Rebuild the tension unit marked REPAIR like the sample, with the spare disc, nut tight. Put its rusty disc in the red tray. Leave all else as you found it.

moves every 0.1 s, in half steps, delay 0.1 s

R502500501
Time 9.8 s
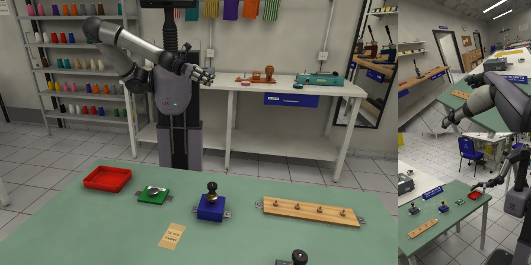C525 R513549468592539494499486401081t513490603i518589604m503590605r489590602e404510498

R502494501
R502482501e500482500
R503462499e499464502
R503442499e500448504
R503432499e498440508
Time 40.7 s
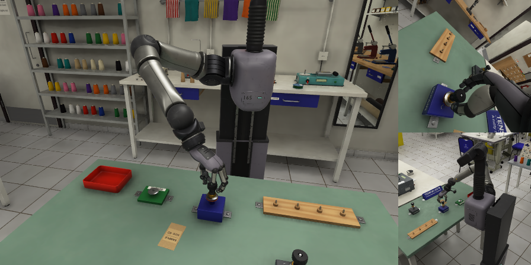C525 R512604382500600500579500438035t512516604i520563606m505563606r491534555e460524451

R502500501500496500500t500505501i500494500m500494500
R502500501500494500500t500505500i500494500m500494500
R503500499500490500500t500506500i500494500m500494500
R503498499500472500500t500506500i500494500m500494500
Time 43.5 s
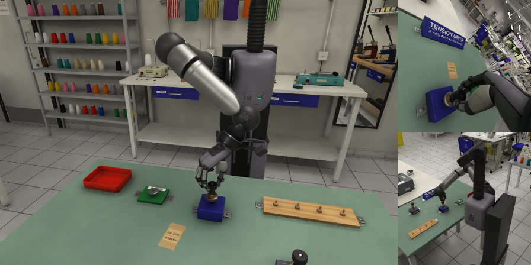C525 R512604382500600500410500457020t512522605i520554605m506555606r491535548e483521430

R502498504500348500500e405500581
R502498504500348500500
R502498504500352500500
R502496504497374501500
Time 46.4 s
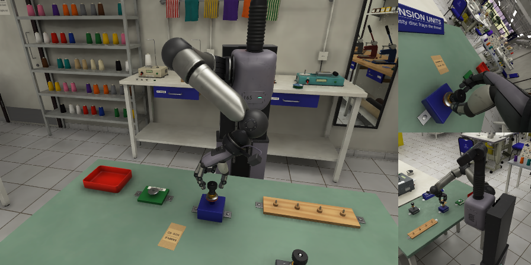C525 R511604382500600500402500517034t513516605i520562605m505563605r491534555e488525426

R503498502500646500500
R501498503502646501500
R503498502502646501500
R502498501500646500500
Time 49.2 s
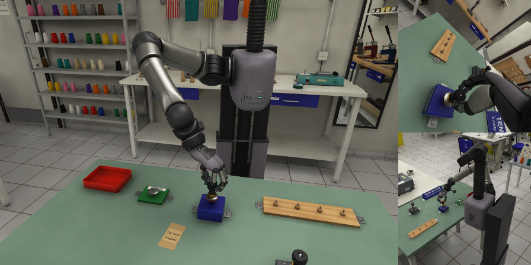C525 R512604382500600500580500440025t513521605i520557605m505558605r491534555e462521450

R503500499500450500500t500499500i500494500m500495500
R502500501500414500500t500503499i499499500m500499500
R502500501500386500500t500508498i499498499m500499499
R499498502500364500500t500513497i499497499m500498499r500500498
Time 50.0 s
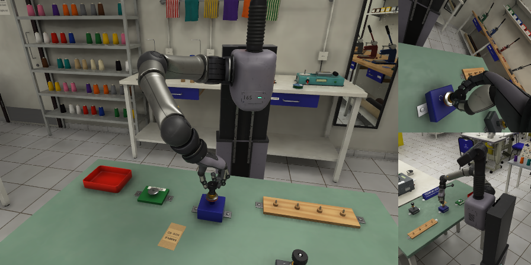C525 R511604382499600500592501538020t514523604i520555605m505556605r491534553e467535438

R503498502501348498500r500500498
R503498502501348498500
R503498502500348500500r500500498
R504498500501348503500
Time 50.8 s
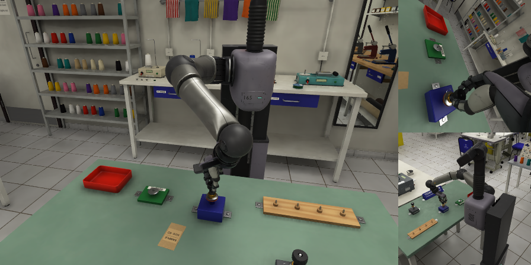C525 R511604382501600500460500591020t514522604i520555605m506555605r491535549e490536422

R503496502499348502500
R503498502499348502500r500501499
R503498502499346502500
R503498502499346502500
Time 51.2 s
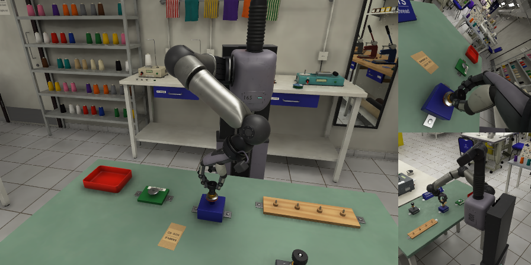C525 R512604382500600500406500535020t513523604i520555605m506556605r491536547e490529424

R502498504500348500500
R502498504500348500500
R502498504500348500500
R502498504500348500500
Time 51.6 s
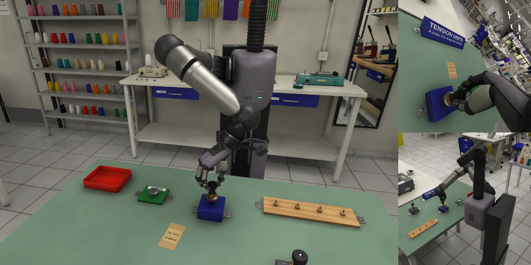C525 R512604382500600500410500457020t513522604i520554605m506555605r491536547e482523430

R502498504500350500500
R502498504500350500500e407510589
R501498503500354500500
R501498503498374499500
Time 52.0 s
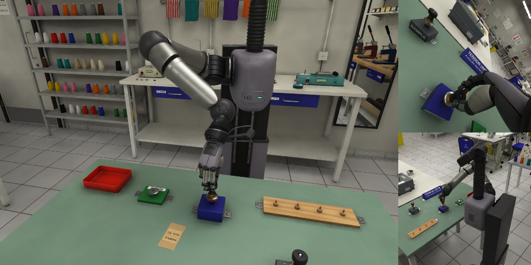C525 R512604382500600501468501405020t513522604i520554605m506555605r491536547e469521442

R502498501497402501500
R502496501496438500500
R500496500498468499500
hold
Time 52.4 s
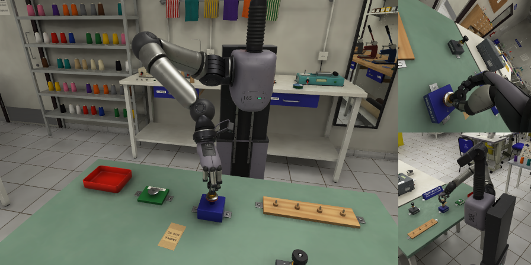C525 R512604382500600500519500402020t512523604i520555605m506556605r491536547e461522450

R500498500
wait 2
R502498501500502500500t501508498i500496499m499496499
R502498501500506500500t500503500i500499500m500499500
R502498501500514500500t500499500i500501500m500501500
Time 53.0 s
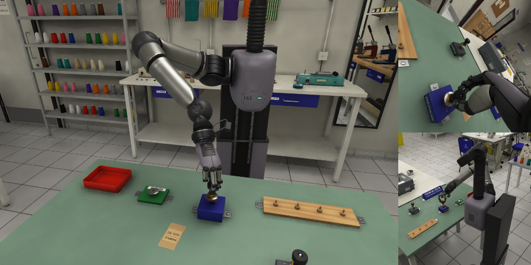C525 R512604382500600500522500402020t513522604i520555605m505556605r491536547e461521451

R502498501500524500500t500498500i500502500m500502500
R502500501500548500500t500497500i500503500m500503500
R502498501500574500500t500496500i500504500m500504500e522506466
R502498501500604500500t500496500i499506500m500504500r500499504
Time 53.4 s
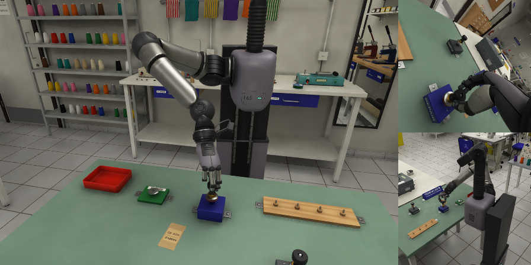C525 R512604382500600500511500401025t513520605i520557606m505558605r491536547e461522450

R503498499499626502500r500498505
R503498499499638502500m500502500r500498506
R503498499499644502500r500499504e586502418
R503498502499646502500r500500503
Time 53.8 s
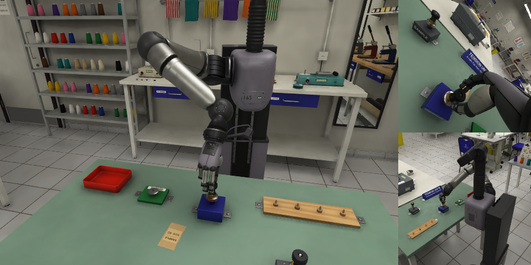C525 R511604382501600501454501411033t512517605i520563606m505562605r492534552e469521441

R502498504499646502500r500500502
R502498504499646502500
R505498503501646503500
R505498503501646503500
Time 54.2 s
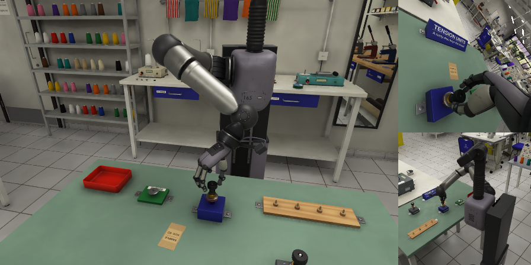C525 R511604382501600500405501469034t512516605i519563606m505563605r492534555e482523430

R505498503502646501500
R503498502500646500500
R503498502500646500500
R502500504500646500500
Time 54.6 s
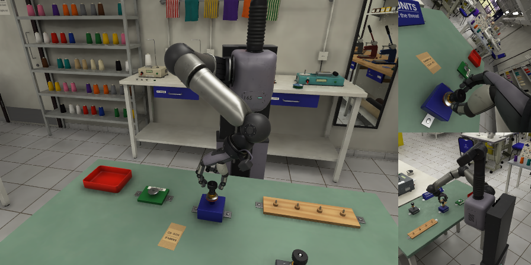C525 R512604382500600500411500545034t512516605i519563606m505563605r492534555e490529424

R502500504500646500500
R501498503500646500500
R502498501500646500500
R500498500502646501500
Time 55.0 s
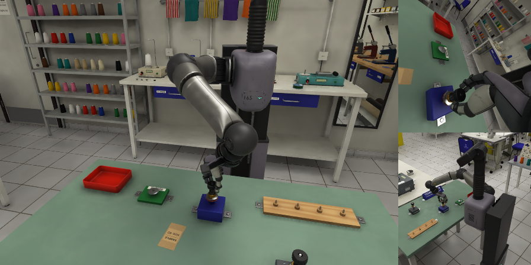C525 R512604382500600500468501595034t512516605i519563606m505563605r492534555e491535422

R502498501502646501500
R502496501502646501500
R501496503500646500500
R501496503500646500500
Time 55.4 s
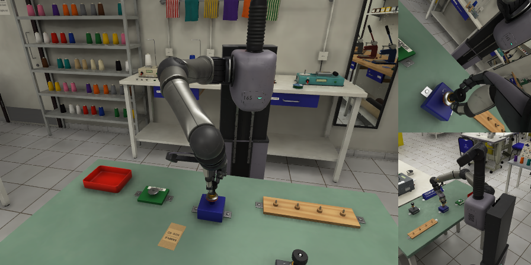C525 R512604382500600500543500590034t512516605i519563606m505563605r492534555e483537426

R501498503500648500500
R503496502501648498500
R503496502501648498500
R503496502499646497500
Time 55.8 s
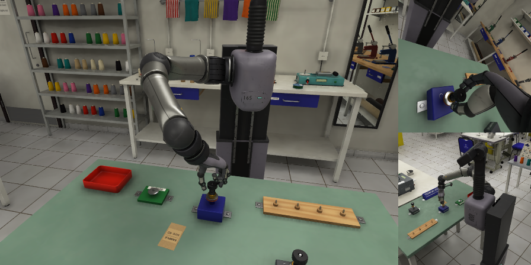C525 R511604382499600500594501534034t512516605i519563606m505563605r492534555e468535437

R503496502499642497500
R505496503499622497500
R506496501498596496500
R504496500498560496500
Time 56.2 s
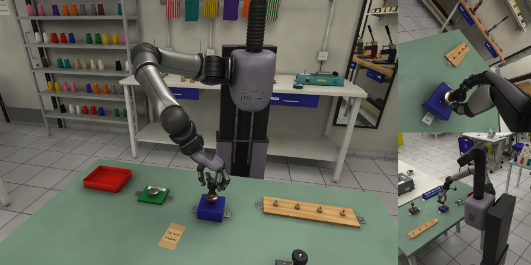C525 R511604382499600501592502461034t512516605i519563606m505563605r492534555e460528449

R503496499499532497500
hold
hold
R502500501
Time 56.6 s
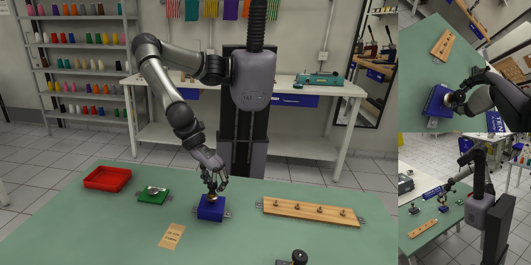C525 R512604382500600500579500439034t512516605i519563606m505563605r492534555e461522451

hold
Rt500504500i500495500m500495500
R502500501500498500500t500505500
R502498501500496500500t500505500i500494500m500495500
R502498501500494500500t500504500i500494500m500495500
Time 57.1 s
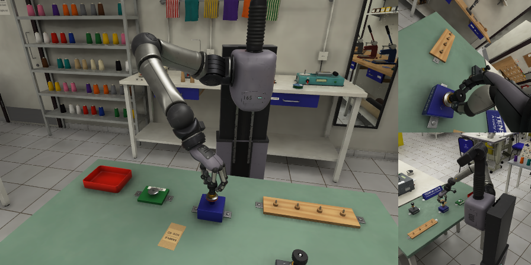C525 R512604382500600500579500438028t513519605i519559606m505559605r492534555e461522451

R502498501499490502500t500499500i500494500m500495500
R503498499499472502500t500499500m500494500
R502500501499450502500t500505499i500498499m500498499
R501500503502414501500t501511497i500497498m500498498r500500498
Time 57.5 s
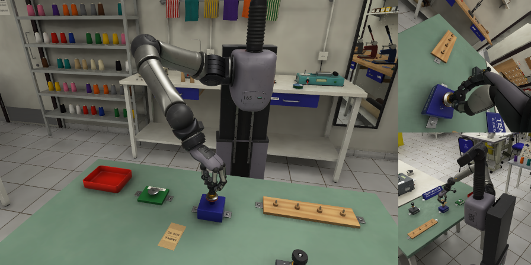C525 R512604382500600500582500443023t513519605i520555606m505555606r492534555e460524450

R499500502500386500500t501515496i500496498m500497497
R502498501501364498500t500512497i499494498r500500497
R504496500499354497500t500510498m500494498
R503496502501350498500i499492498r500500498
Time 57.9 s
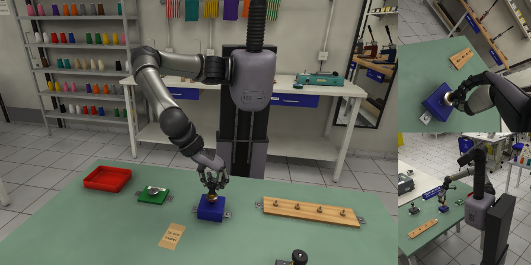C525 R511604382499600500599501490020t513523604i520556605m506556605r492534553e462533445

R503496502501348498500r500500498
R503496502501348498500
R503496502501348498500i499493498r500500498
R503496502501348498500
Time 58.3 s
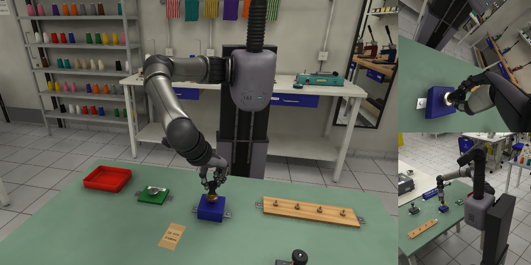C525 R512604382499600499577501564020t513522604i520555605m506555605r492534551e474537431

R503496502502348501500r500501498
R502496501502350501500
R502496501502350501500
R502496501502350501500e540462491
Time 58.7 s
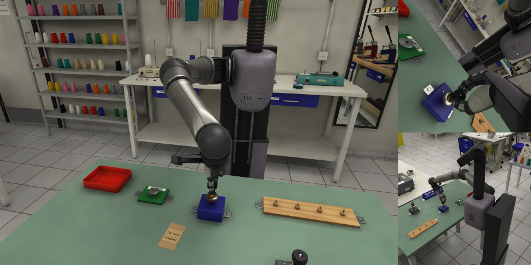C525 R512604382500600499508500600020t513522604i520555605m506555605r492535548e487538423

R502496501499348502500m499495498r500501499
R502496501499348502500
R502496501500348500500e494442518
R502494501502348501500
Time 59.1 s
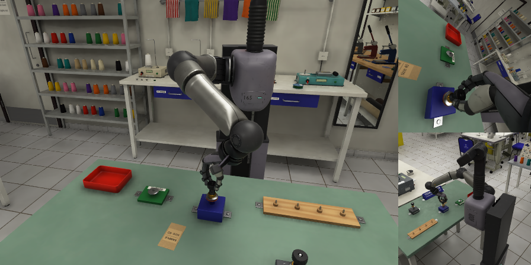C525 R512604382500600500434500575020t513522604i520555605m505555605r492536548e492532423

R501494503502350501500
R502496504500350500500
R502498504500350500500
R502498504500350500500
